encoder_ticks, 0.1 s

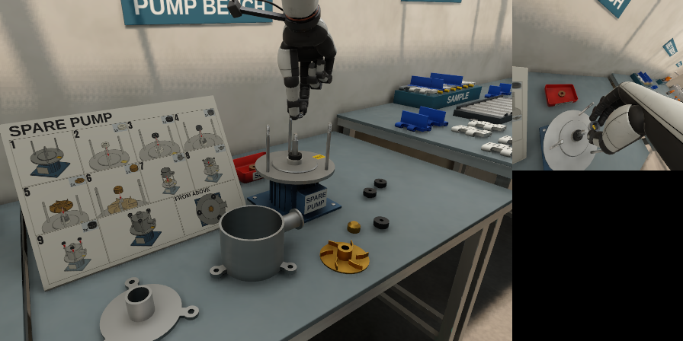R joints -22 21 97 -63 78 82, 641 91 246, -2 -1 -100, 45 -89 0, 19, tips 21 44 176, 34 84 178, 8 85 178, -15 61 80, -31 59 72. Torso joints 542. Base. Camera 215 708 426, 61 -68 -41, -75 -66 -1
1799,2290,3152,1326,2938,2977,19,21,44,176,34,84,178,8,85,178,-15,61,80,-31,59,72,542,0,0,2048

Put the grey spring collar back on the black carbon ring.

1799,2303,3176,1326,2895,3024,4,23,62,171,32,75,176,8,76,174,-14,60,80,-30,59,73,542,0,0,2048
